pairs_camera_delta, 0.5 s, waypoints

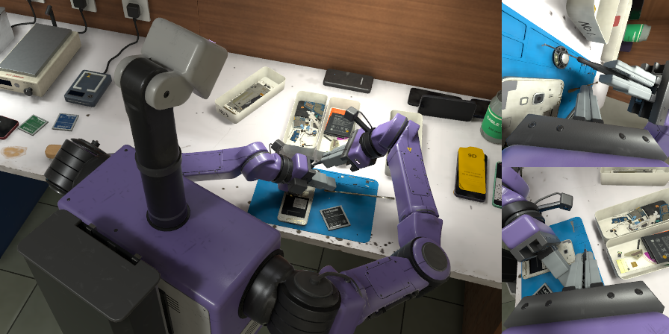R 191 -18 1479, -65 26 72, 39 -69 60, 7. L 192 41 1475, 88 26 40, 47 -54 -69, 0. Base. Camera 1165, 0 -66 -75

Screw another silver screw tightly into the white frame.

R: position x=+0 y=-1 z=-1 grip=-7 | base forward=+0 left=+0 turn_left=+0.0
